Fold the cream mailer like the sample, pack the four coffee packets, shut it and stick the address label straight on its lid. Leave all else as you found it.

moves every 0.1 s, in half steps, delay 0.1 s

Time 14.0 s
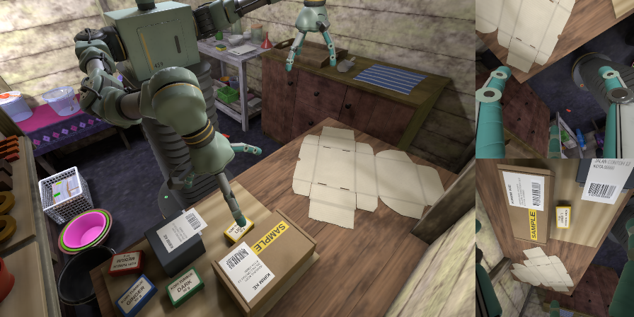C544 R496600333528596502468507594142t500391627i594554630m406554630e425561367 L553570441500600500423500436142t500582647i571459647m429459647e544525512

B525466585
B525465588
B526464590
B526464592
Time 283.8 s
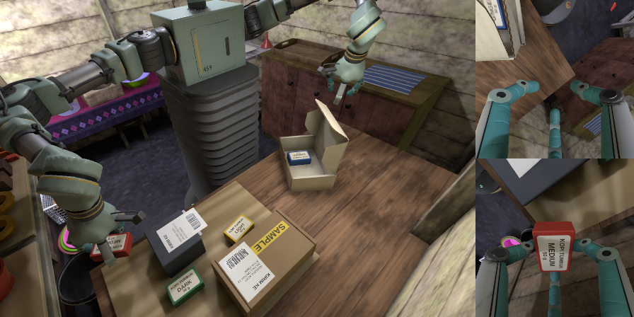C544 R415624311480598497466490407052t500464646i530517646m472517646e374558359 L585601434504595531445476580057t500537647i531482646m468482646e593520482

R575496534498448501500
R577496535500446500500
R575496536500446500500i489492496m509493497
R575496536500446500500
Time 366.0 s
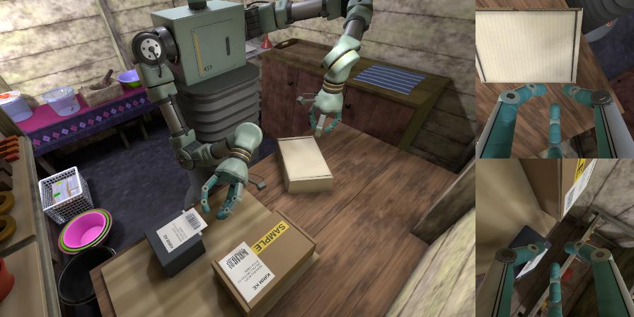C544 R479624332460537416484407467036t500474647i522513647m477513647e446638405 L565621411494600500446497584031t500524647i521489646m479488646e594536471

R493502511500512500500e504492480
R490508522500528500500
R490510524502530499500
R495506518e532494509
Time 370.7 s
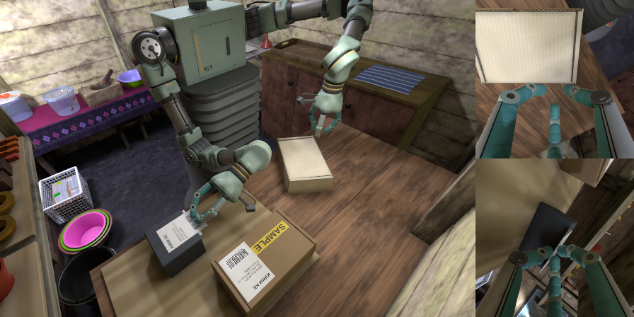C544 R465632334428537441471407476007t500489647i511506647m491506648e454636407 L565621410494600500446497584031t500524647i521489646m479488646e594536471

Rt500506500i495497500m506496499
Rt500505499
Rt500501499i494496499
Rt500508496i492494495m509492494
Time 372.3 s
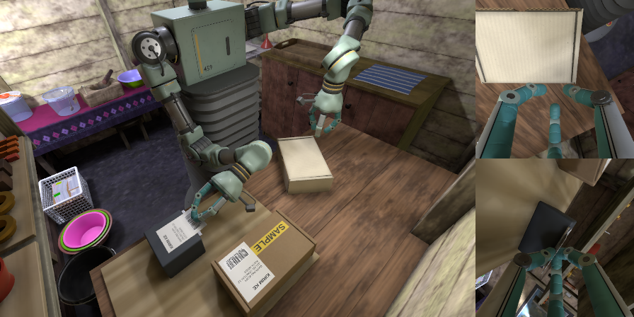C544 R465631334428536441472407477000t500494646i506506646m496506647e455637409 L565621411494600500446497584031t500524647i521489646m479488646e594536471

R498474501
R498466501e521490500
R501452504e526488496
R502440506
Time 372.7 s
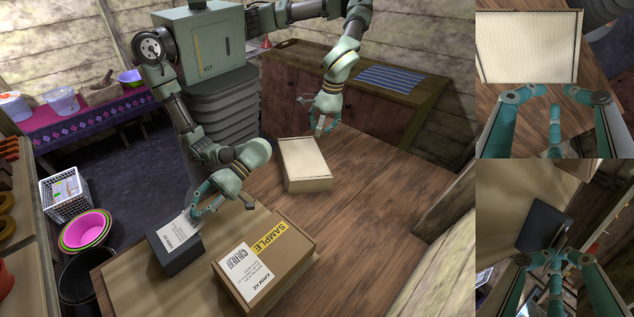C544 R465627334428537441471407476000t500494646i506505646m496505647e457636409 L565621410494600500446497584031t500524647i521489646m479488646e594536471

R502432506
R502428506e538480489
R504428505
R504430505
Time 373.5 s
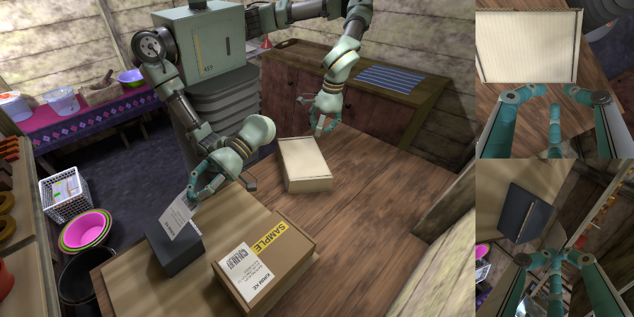C544 R466611335428537441471407476000t500494646i506505646m496505647e465631406 L565621411494600500446497584031t500524647i521489646m479488646e594536471

hold
hold
hold
hold
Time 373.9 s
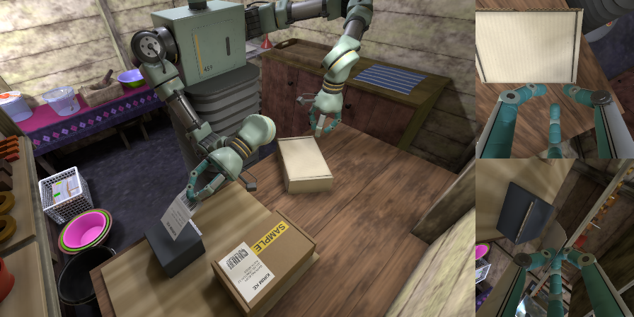C544 R466611335428537441471407476000t500494646i506505646m496505647e465631406 L565621410494600500446497584031t500524647i521489646m479488646e594536471

hold
hold
R520494504502484499500
R544492508503468497500
R567490514505454496500 L496496501
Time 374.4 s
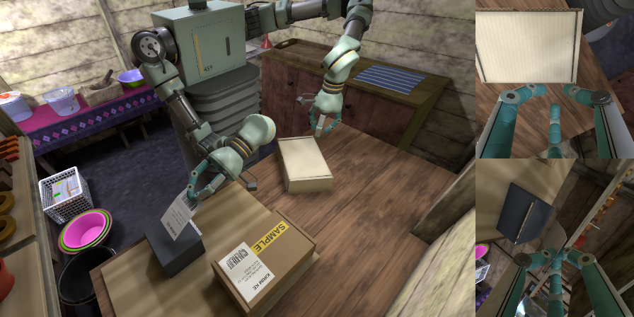C544 R468610335432538437472407474000t500494646i506505646m496505647e465631407 L565621410494600500446497584031t500524647i521489646m479488646e594536471

R574490516505448496500
R575488515505446496500e488506501
R573488514505446496500e484504496
R573488514505446496500e485504492
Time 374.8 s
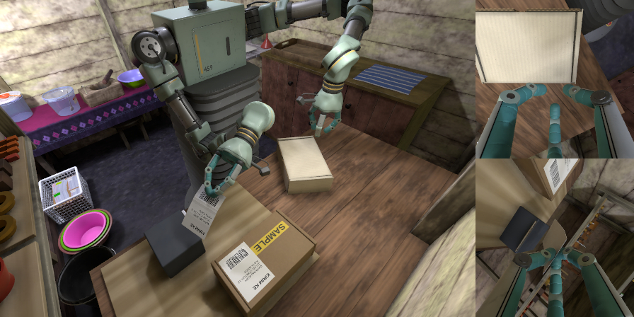C544 R481609337453541422479409465000t500494646i506505646m496505647e464633408 L565621411494600500446497584031t500524647i521489646m479488646e594536471

R571490514505446496500
R570490517505446496500
R566490520506446498500
R566492524506444498500
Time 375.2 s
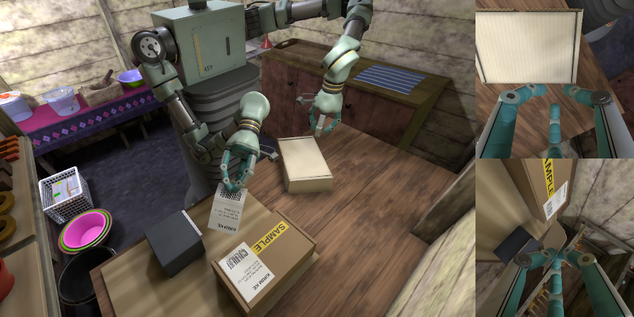C544 R493608340478544413489410457000t500494646i506505646m496505647e462633408 L565621410494600500446497584031t500524647i521489646m479488646e594536471

R562492527506444500500
R560494528506446500500e481502487
R560492528506446500500
R559494529506446500500
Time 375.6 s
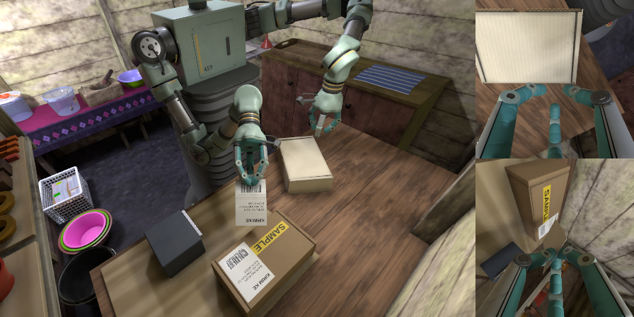C544 R504607344504547412503412453000t500494646i506505646m496505647e459634407 L565621411494600500446497584031t500524647i521489646m479488646e594536471

R559494529506446500500
R557494531506446500500
R556496534506446500500e483498478
R553496537504446501500e482498476 L496498501
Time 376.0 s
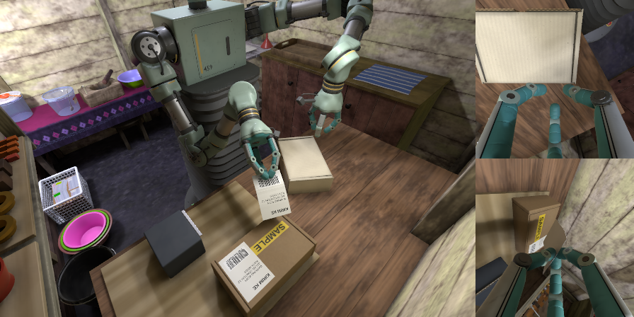C544 R514607349529550418517413453000t500494646i506505646m496505647e457634405 L565621411494600500446497584031t500524647i521489646m479488646e594536471

R549498540505446503500e479498473
R548498542505446503500
R546498543505446503500
R547498545505444503500
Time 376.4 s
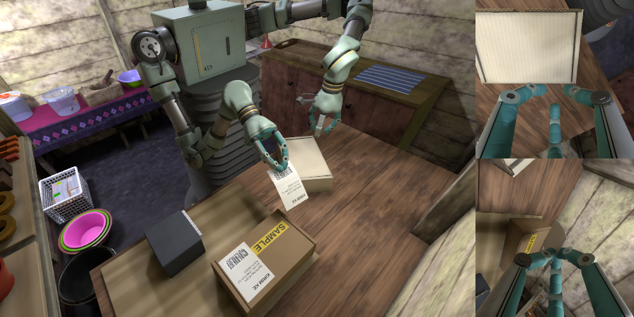C544 R523607355550552431532415458000t500494646i506505646m496505647e455634401 L565621410494600500446497584031t500524647i521489646m479488646e594536471

R547500545505444503500
R547500545506444505500
R545500547506446505500
R542502550504446505500e486484458
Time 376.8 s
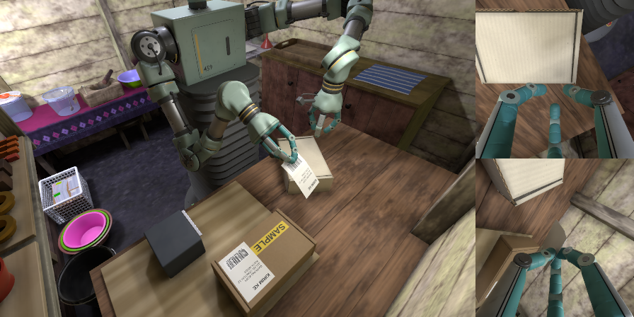C544 R531607363567555450545417468000t500494646i506505646m496505647e453632397 L565621411494600500446497584031t500524647i521489646m479488646e594536471

R539504555504446505500
R536504558502446506500
R534504559502446506500
R535504561502446506500
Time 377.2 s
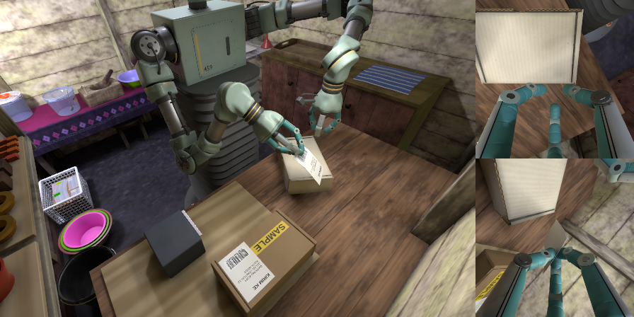C544 R538608372576558472555419481000t500494646i506505646m496505647e451630391 L565621410494600500446497584031t500524647i521489646m479488646e594536471

R537504560502446506500
R537504560504446505500
R535508556504448505500 L497500497
R525522541503462503500 L492510473
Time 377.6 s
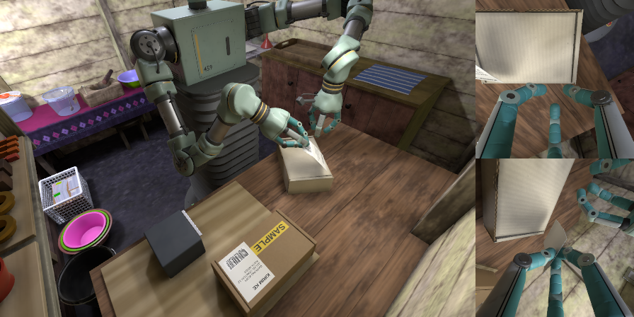C544 R544610382579561495561421497000t500494646i506505646m496505647e452627387 L565621410494600500446497584031t500524647i521489646m479488646e594536471

R511540524501478502500e493516519 L487522450
R495546510 L487522448
R482544503
R475536499
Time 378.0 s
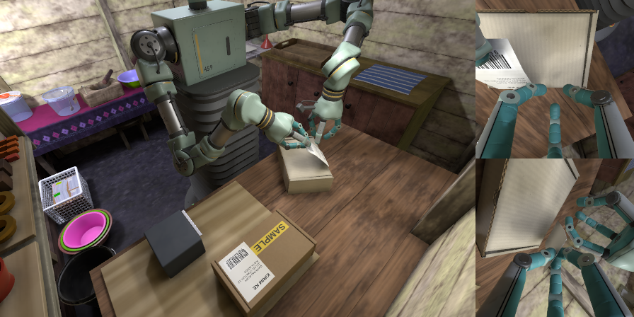C544 R545616385578562503562421503000t500494646i506505646m496505647e450630389 L563625403494600500446497584031t500524647i521489646m479488646e591538464

R471532500
R473532500
R475534501
R477534501
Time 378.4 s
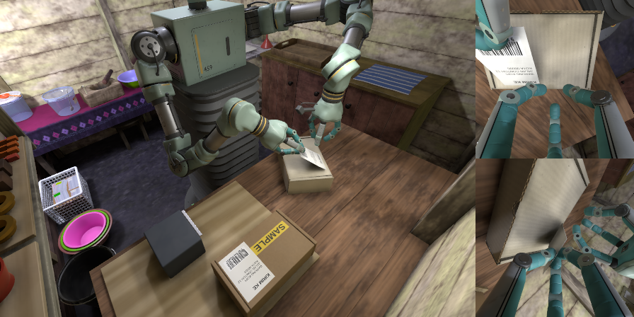C544 R541622385579562503562421503000t500494646i506505646m496505647e444633392 L563625403494600500446497584031t500524647i521489646m479488646e591539463

R477534501e469518524
R481532499e474516524
R485530500e480514523
R488528501e483512520
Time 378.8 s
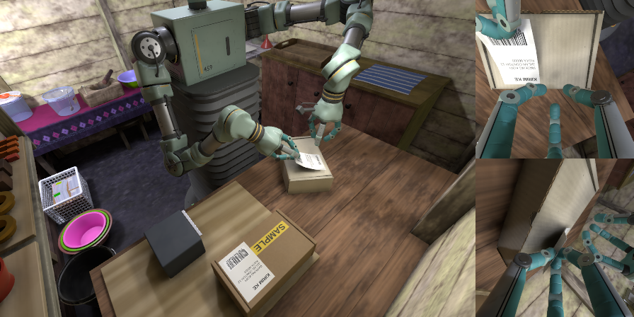C544 R538627385579562503562421503000t500494646i506505646m496505647e439635396 L563625403494600500446497584031t500524647i521489646m479488646e591538463

R490526501
R492518502
hold
hold
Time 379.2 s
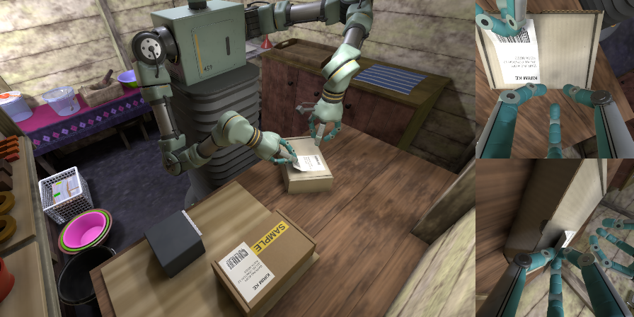C544 R537631385579562503562421503000t500494646i506505646m496505647e437637398 L563625403494600500446497584031t500524647i521489646m479488646e591539464

hold
R498498501
hold
hold
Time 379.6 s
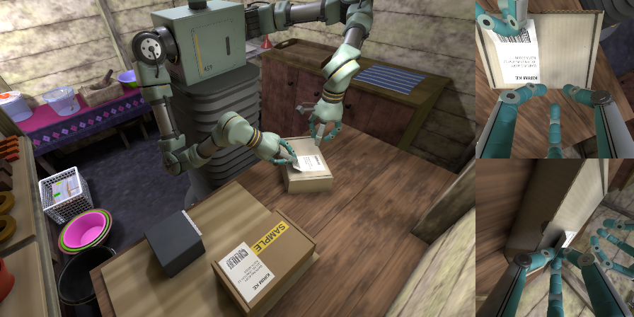C544 R537631385579562503562421503000t500494646i506505646m496505647e437637398 L563625403494600500446497584031t500524647i521489646m479488646e591539464

L487504477499500498500
L478512452
L466520429
L465522423499500498500
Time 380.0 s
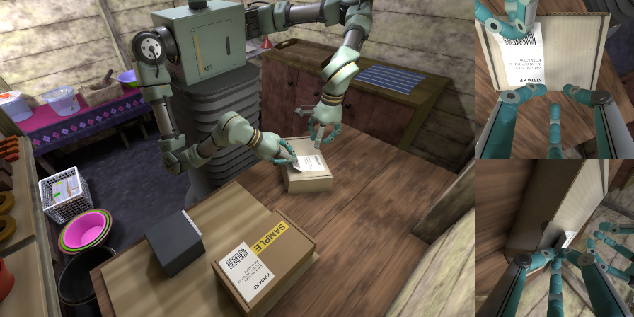C544 R537631385579562503562421503000t500494646i506505646m496505647e437637398 L561626398495600500446497584031t500524647i521489646m479488646e589540458

L466524429499502496500
L470526442
L477528463501500496500
L484530480500500494500
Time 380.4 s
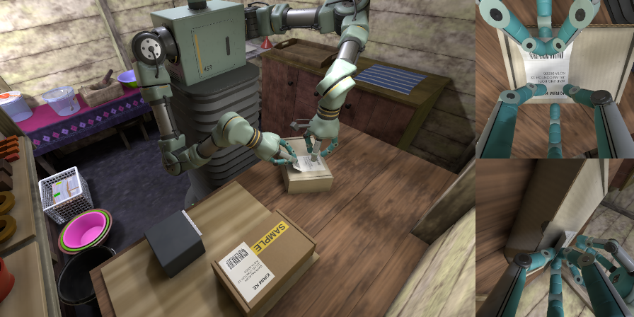C544 R537631385579562503562421503000t500494646i506505646m496505647e437637398 L557631387497600500446498584031t500524647i521489646m479488646e583544448

L489532493
Rt500512493i485490490m516489489 L493530498498500494500
Rt500504498i495497497m506496497 L494522502
R499496502t500499500i501500500m499500500 Lm500499501
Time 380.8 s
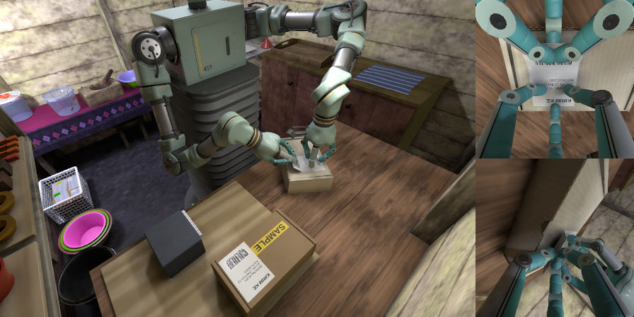C544 R537631385579562503562421503000t500493646i506505646m495505647e437637398 L556634386500600500446500584031t500524647i521489646m479489646e581545445

Rt500498500i502501500m498501500
Rt500497499i503502499m497502499 Li500499501m500499502
Rt500497499i503502499m497502499
Rt500493499i505503500m493503499 Lt500501500m500498502
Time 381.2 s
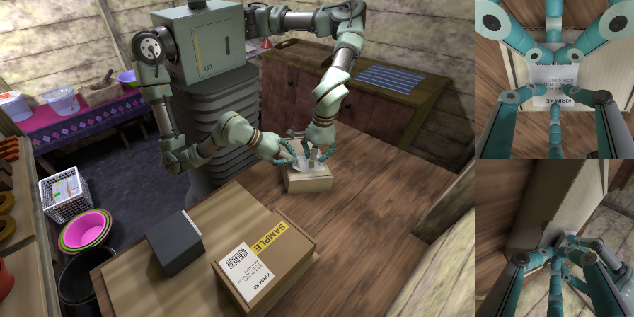C544 R537631385579562503562421503005t500489647i509506646m492506647e437637398 L556634386500600500446500584031t500524647i521489646m479489646e581545445

Rt500493500m494502500
Rt500494499
Ri502500500
Rm499500500 Li501497501m500496503
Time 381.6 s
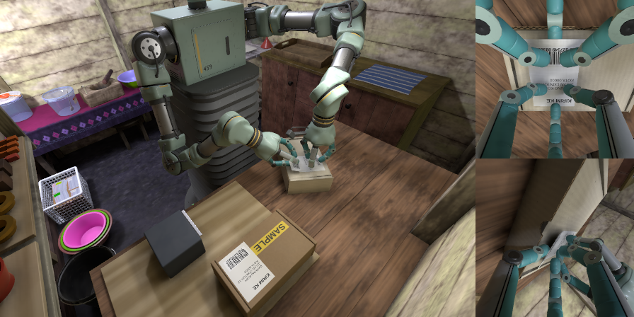C544 R538631385579562503562421503017t500481646i513509646m487508647e437637398 L556634386500600499446501584031t500525646i520489646m479490646e581545445

Li499499500m500497501
R496496499t500501500 Lt500497499i495502498m504501499
R496496499 Lt500494498i491504497m508503498
R496496499t500502500 Lt500493498i491505496m509504497
R489496499t500502500 L496518501t500492498i492504496m509505497
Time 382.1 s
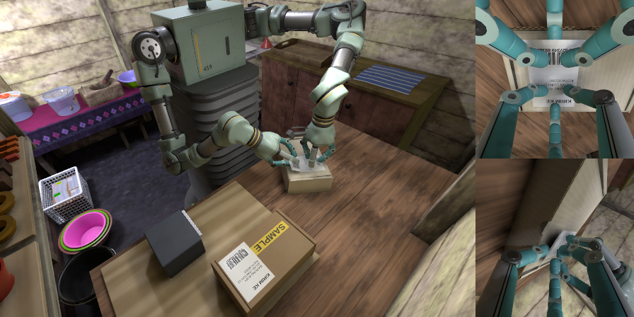C544 R537631385579562503562421503018t500481646i514508646m486508647e437637398 L555634386500600500446500584023t500522645i515492644m484491644e581546445

R483496499 Lt500495499i496502498m504503498
R479496498t500502500 Lt500499501i501499501m500500501
R475496499 Lt500502502i505497502m496498502
R470494498t500503499 Lt500508505i511494505m489494505
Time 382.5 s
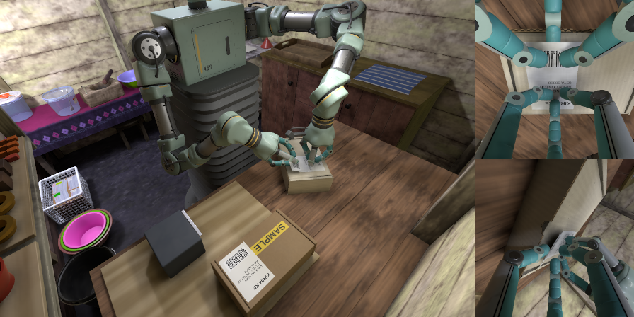C544 R536631385579562503562421503017t500482648i514508646m486508647e435637398 L555635386499600500446499584012t500518643i511494642m489494642e581546445

R466494500 Lt500509505i510494504m488492505
R464494498t500503498 Lt500510505i510494504m487492505
R464494498 Lt500509505i509494504m487492505
R468494497 Lt500509504i508494503m487492505
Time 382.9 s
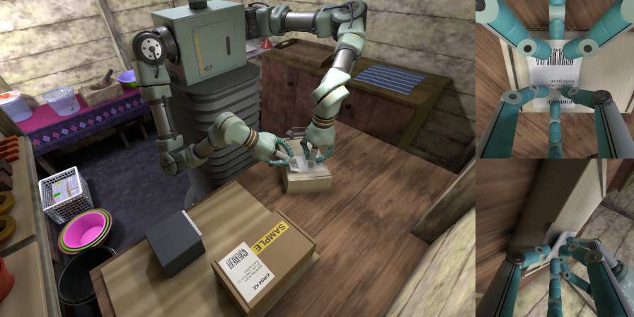C544 R533631385579561503561421503016t500484647i514508646m486508647e431637397 L555634385499600500446500584024t500521645i518490645m484491644e581546445

Rt500499500 Lt500510504i508495503m488492505
Lt500511504i508495503m488492505
Lt500511504
R502498501 Lt500512504
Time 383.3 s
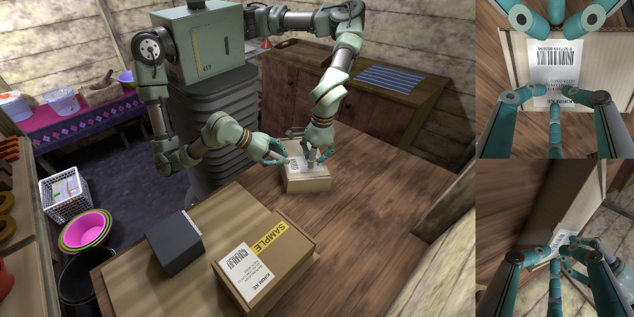C544 R530630385579562503562421503016t500484646i514508646m486508647e430637396 L555634385500600499446501584029t500521646i521488646m480489645e581546445

Lm489492505
R494494500t500496500i503502500m496502500 L500516508502500499500t500512503
R484490494 L500506508m489491504
R477486486t500493500i506503500m494503500 L498496509t500511503i504497502m489491504
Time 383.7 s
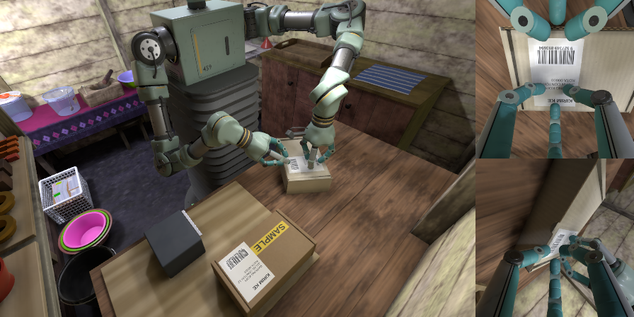C544 R529630385579562503562421503021t500481646i516509646m484510646e429637396 L555633385500600499446501584035t500526647i523486647m479488646e581545445

R473482479 L496486507i502498502m489492504
R476480469501500502500t500493500i507504500m494503500e486484467 L489482505t500504501
R484476459500500506500m495503500e497474453 L476482505t500497499i496502499m493496503
R492474446499500511500t500493500i507504500m493504500e509464439 L461484503t500492498i495503498m504503499
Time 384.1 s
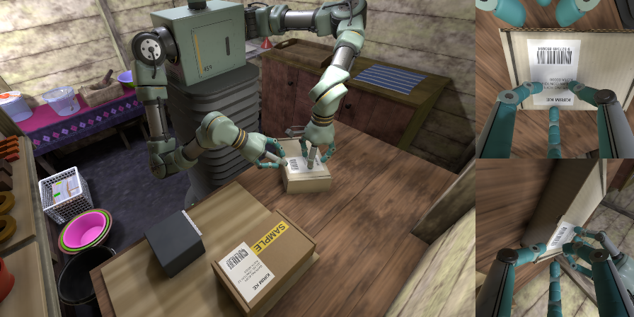C544 R526628380578562503562422503035t500474646i522513646m478513646e426635391 L554632386500600500446500584049t500533649i525485649m470481650e580543445

R499472434500500513500e518454428 L449490503t500492498i496503498m509506497
R503472424500500515500t500493500i506504500m493504500e522448427 L446494499t500494498m509507496
R504472422500500515500t500495500 L446496499i499501499
R506472421498500515500t500493500i506504500m494504500 L454502499
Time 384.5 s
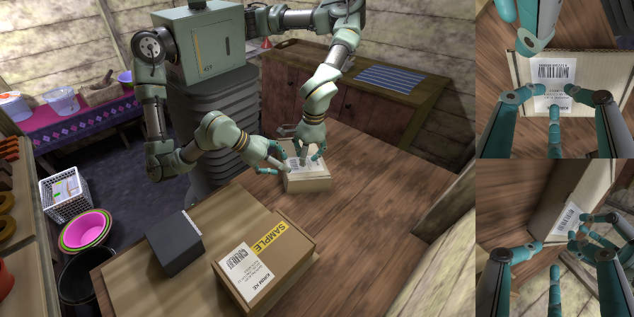C544 R526624369573568503568427503050t500467646i529517646m471517647e429627380 L546631386500600500446500584033t500524647i521487647m478487647e577542442

R506472423498500515500t500494500i505503500m495503500 L467510501
R506472423498500515500t500493500i507504500m494504500 L480520504
R506472423500500515500t500495500m495503500 L491528505
R506472423500500515500t500493500i506503500m494503500e531446451 L497526503
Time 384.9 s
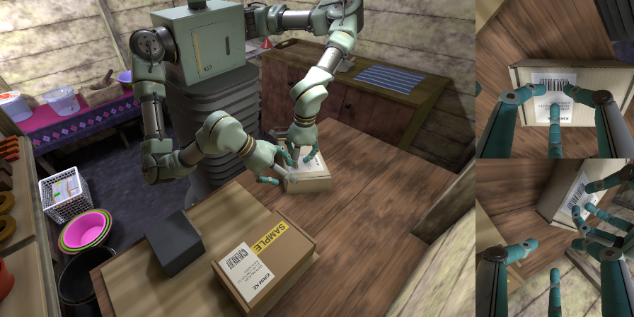C544 R527620356567574503574433503065t500459646i535521646m465521647e432618370 L542633385500600500446500584032t500524647i521488646m479488646e575543439

R506472423500500515500i505503500m495503500
R506472423498500515500t500493500i507504500m493503500 Lm500499501
R508472421498500513500t500495500m495503500
R505476434499500511500t500496500
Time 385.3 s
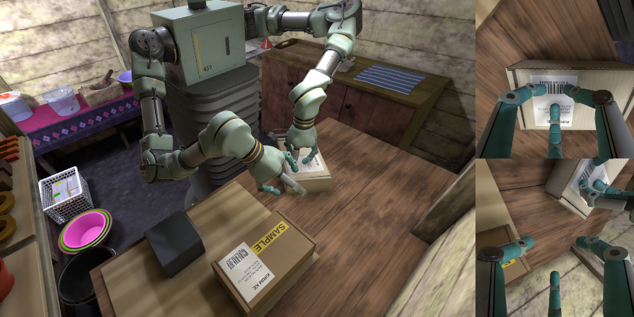C544 R528616344561579503579439504080t500452646i542524646m458524647e437609363 L542634385501600500446501584032t500524646i521488646m479489646e575544439

R504484457 Lm500499502
R501490481499500504500
Lm500498502
hold
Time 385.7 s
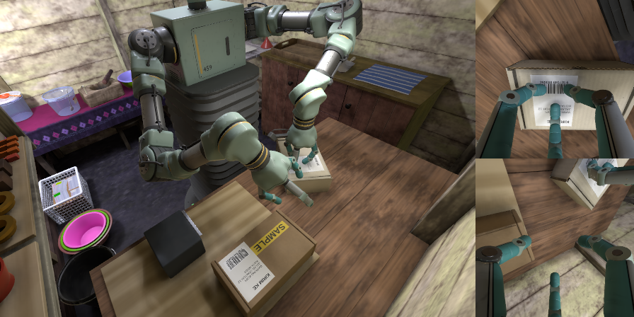C544 R529615338559581503581441504083t500450646i543525646m457525647e439604360 L542634385501600500446501584032t500524646i521488646m479489646e575544439

hold
Lm500497502
hold
R501498504 Lm499497503
R503498503
Lm499496503
L497512505t500499501
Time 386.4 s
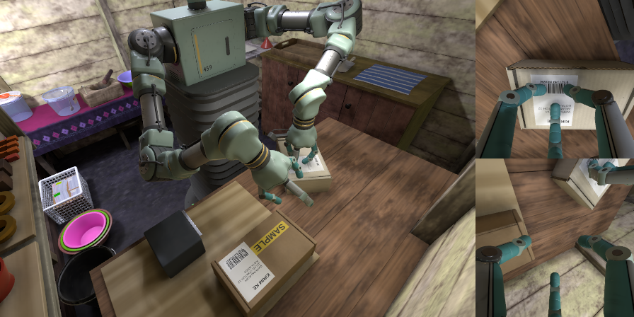C544 R529615339559581502581441504083t500450646i543525646m457525647e440604360 L542634385501600500446501584031t500524646i521488646m480490646e575543439

hold
Lm498495503
Lm498495503
Rt500496500i503502500m496502500 L499510502
L499494502t500501500
Ri503502500 L499476504t500503499i502499500m496494502
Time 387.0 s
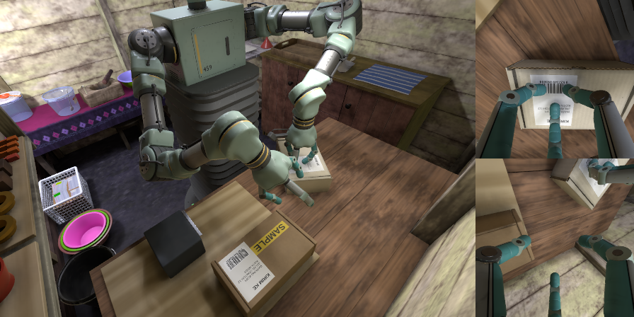C544 R529615339559581502581441504088t500447646i545526646m455526647e440604360 L542634385501600500446501584031t500523647i521488646m480489647e575543439

Rt500495500i505502500m496502500 L504458507m496493502
Rt500497500i504502500 L509444510t500503499i502499500m496496500
Rt500493500i506503500m494504500 L515438514t500504500i504498500m497500498
Rt500497500i503502500m497502500 L518438518m498502498
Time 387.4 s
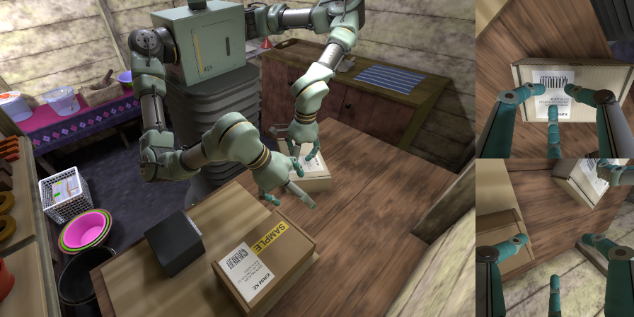C544 R529615338559581503581441504098t500443647i550528646m451528647e439604360 L543627386500600500446500584039t500527646i523487646m476483648e576538441

Rt500493500i506504500m493504500 L520440519t500506500i506497500m496500498
Rt500498500i502501500m498501500 L525442520t500504500i504498500
Rt500492500i507504500m493504500 L525442520t500507500i506496500m494497500
Rt500498500i502501500m498501500 L525444522t500504500i504498500m496498500
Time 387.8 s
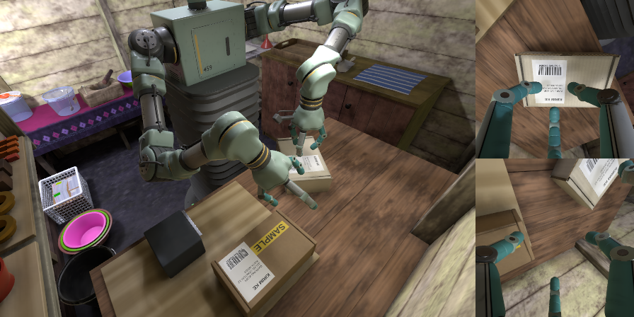C544 R529615338559581503581441504109t500437647i554531647m446531647e439604360 L546618389500600500446500584050t500533646i529484646m472483646e579532446

Rt500491500i508505500m492504500 L525442522t500507500i506496500m493497500
Rt500499500i502501500m498501500 L525442522t500504500i503498500m496498500
Rt500491500i508505500m492505500 L525442522t500508500i507496500m493496500
L523446520i505497500
